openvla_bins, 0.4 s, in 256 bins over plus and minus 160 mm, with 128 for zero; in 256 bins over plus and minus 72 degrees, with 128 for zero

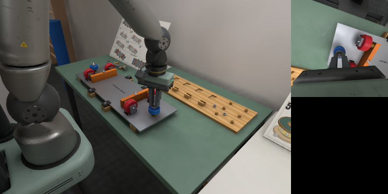R 33 20 639, -1 83 55, -88 -27 39, 12. Base. Camera 423, 1 -84 -55

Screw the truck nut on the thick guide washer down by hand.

128 128 128 128 128 128 63 128 128 128
